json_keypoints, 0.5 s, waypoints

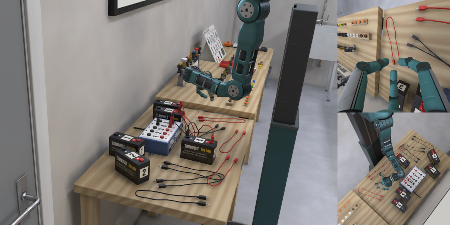R 263 -279 180, -21 -52 -83, 39 73 -56, 26, tips 0 -21 153, 19 11 153, -19 11 153. Base. Camera -56 1632 888, 25 -89 -39, -95 -30 6
{"arm": {"points": [288.1, -216.2, 278.6, 254.0, -295.9, 192.5, 271.9, -262.1, 166.6], "thumb": [0.0, -21.3, 152.9], "index": [18.5, 10.7, 152.6], "middle": [-18.5, 10.7, 152.7]}, "base": [0.0, 0.0, 0.000]}

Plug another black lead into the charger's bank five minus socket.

{"arm": {"points": [255.7, -198.2, 158.1, 216.8, -285.7, 82.2, 231.2, -253.7, 52.1], "index": [18.2, 10.7, 152.5], "middle": [-19.0, 10.9, 152.0]}, "base": [-0.1, 0.0, 0.000]}
